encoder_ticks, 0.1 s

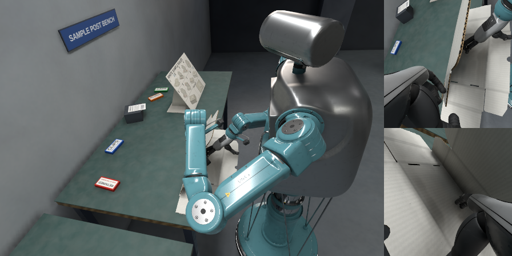R joints 6 17 -47 126 -5 -81 28, 333 -47 800, -2 -1 -100, 92 39 -3, 96, tips 15 -37 106, 22 130 107, 4 132 107. L joints 65 44 -54 129 72 -105 37, 360 177 988, -36 26 -90, -73 52 44, 29, tips 16 -16 107, 16 -77 107, 6 -43 74. Torso joints 313. Base. Camera 171 713 1604, 29 -74 -61, -95 -29 -10
2121,2244,1517,3482,1994,1126,2366,96,15,-37,106,22,130,107,4,132,107,2786,2551,1439,3515,2869,851,2471,29,16,-16,107,16,-77,107,6,-43,74,313,0,0,2048

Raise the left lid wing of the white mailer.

2126,2238,1524,3464,2015,1097,2364,96,16,-36,107,22,129,107,0,110,117,2806,2590,1366,3568,2884,905,2485,29,16,-16,107,16,-77,107,6,-43,74,311,0,0,2048
